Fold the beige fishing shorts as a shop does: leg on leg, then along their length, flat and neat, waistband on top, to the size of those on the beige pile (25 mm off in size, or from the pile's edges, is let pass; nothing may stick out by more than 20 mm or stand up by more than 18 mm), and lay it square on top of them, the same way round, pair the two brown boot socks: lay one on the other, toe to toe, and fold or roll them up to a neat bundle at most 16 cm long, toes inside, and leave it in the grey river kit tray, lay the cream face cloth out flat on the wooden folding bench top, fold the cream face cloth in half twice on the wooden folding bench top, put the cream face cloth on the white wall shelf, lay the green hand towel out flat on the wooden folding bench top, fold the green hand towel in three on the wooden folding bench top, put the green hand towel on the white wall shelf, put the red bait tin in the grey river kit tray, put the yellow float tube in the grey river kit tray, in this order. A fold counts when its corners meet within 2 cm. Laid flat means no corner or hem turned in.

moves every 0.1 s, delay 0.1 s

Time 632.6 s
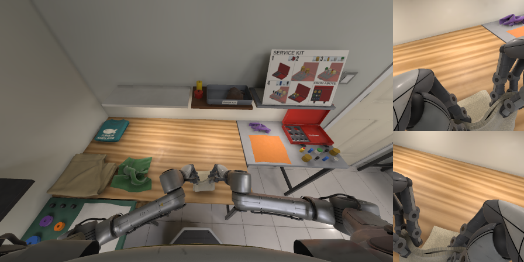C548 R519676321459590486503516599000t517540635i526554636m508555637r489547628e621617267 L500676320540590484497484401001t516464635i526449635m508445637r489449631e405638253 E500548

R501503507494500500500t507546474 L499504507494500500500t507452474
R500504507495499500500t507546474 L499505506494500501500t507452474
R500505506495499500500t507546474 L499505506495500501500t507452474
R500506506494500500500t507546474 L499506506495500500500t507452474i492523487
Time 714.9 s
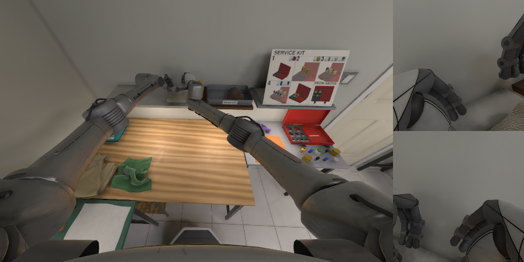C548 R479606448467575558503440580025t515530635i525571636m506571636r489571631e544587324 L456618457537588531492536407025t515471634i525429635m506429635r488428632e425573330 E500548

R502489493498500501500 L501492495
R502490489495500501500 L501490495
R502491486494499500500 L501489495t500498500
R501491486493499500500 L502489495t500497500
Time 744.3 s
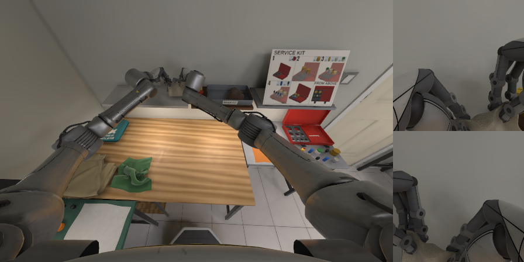C548 R477598437461581545504453588004t516538635i526555636m510559636r489549630e554585326 L458598438542581541495547412002t516462635i525444636m502444635r488450631e401589315 E500548

Rt507547474 Lt507453474
Rt507547474 Lt507453474
Rt507547474 Lt507453474
R501499498t507547474 L501499498t507453474
R501500496t507547474 L501500496t507453474
R501502495t507547474 L501502495t507453474
R501504493t507547474 L501504493t507453474
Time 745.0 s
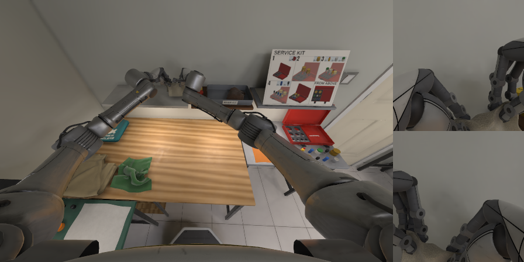C548 R477599437461581545504453588004t516538635i526555636m510559636r489549630e554586326 L458599437543581541495547412002t516462635i525444636m502444635r488450631e400589315 E500548

R501505491t507547474 L501505491t507453474
R501505490t507547474 L501505491t507453474m504514493
R500505491t507547474 L501506491t507453474
R501506491t507547474 L501506491t507453474
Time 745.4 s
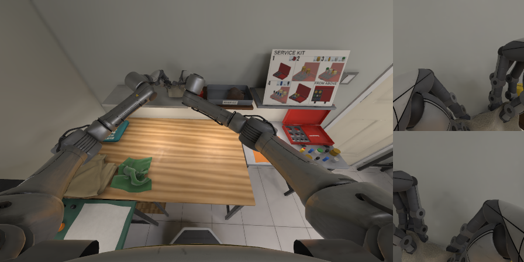C548 R476601434462581545504453588004t516538635i526555636m510559636r489549630e555589325 L458601435543581541495547412002t516462635i525444636m502444635r488450631e399592313 E500548

R501506491t507547474e502503498 L500506491t507453474
R501506491t507547474e502503499 L500506491t507453474
R501506491t507547474 L501506491t507453474
R500506491t507547474 L501506491t507453474
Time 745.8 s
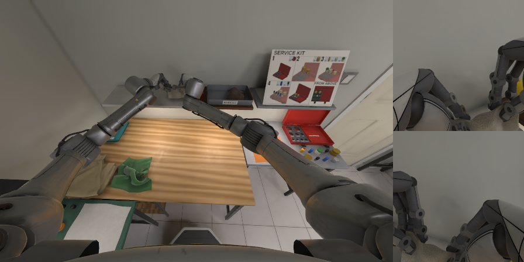C548 R476604431462581545504453588004t516538635i526555636m510559636r489549630e557591324 L458604432543581541495547412002t516462635i525444636m502444635r488450631e398595310 E500548

R500506492t507547474 L501506492t507453474
R500506492t507547474 L500506492t507453474
R501506491t507547474 L501506491t507453474
R501506491t507547474 L501506491t507453474
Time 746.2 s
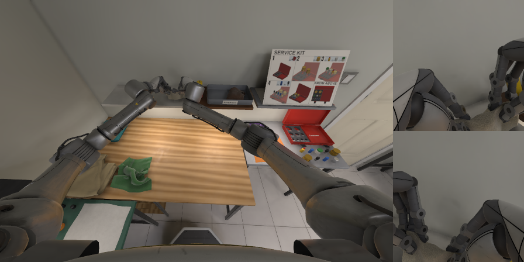C548 R476607428461581545504453588004t516538635i526555636m510559636r489549630e558594322 L457607429543581541495547412002t516462635i525444636m502444635r488450631e397598307 E500548

R501506492t507547474 L501506492t507453474
R501506492t507547474 L501506492t507453474
R501507491t507547474 L501507491t507453474
R501506491t507547474 L501506491t507453474
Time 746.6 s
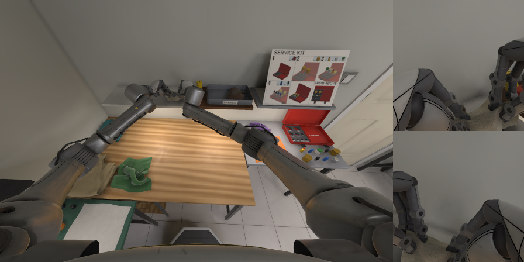C548 R476610425461581545504453588004t516538635i526555636m510559636r489549630e559597321 L457610426542581541495547412002t516462635i525444636m502444635r488450631e396601305 E500548

R500506491t507547474 L501506492t507453474
R500506492t507547474 L501507492t507453474
R500507492t507547474 L501507492t507453474
R501506492t507547474 L501506492t507453474
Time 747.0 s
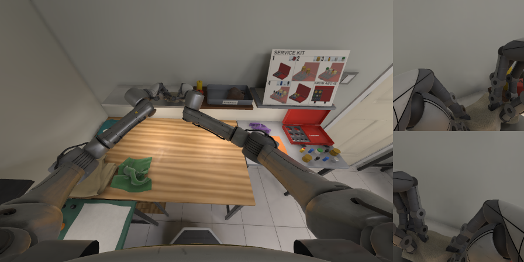C548 R475614422462581545504453588004t516538635i526555636m510559636r489549630e560601318 L457614422542581541495547412002t516462635i525444636m502444636r488450631e395604301 E500548

R501506492t507547474 L500506492t507453474
R501505493t507547474 L500504493t507453474
R501503495t507547474 L501503495t507453474
R501501497t507547474 Lt507453474
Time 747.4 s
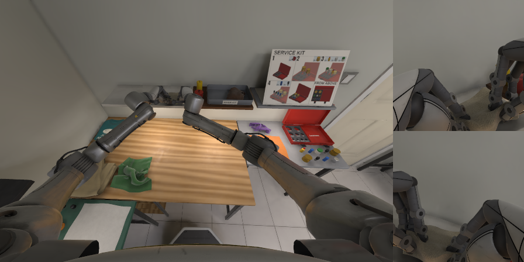C548 R475616419461581545504453588004t516538635i526555636m510559636r489549630e560603317 L457616420543581541495547412002t516462635i525444636m502444636r488450631e395606300 E500548

Rt507547474m495483492 Lt507453474i493528485
Rt507547474 Lt507453474
Rt507547474 L501500498t507453474
Rt507547474 Lt507453474
